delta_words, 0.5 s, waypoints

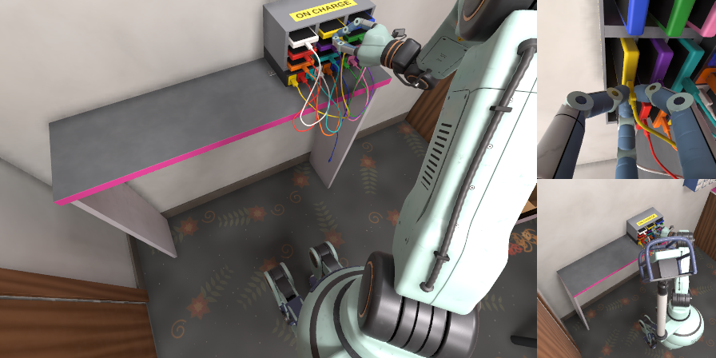R 196 397 655, -61 19 77, -25 87 -42, 3, tips 0 -3 145, 8 12 147, -10 6 148. Base. Head -25 62. Camera 1389, 0 88 47, 100 0 0

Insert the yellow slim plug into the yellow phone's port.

R left 3 away 4 tipaway 0 close 3t500515492i489482491m507493495 B500500500 E501499
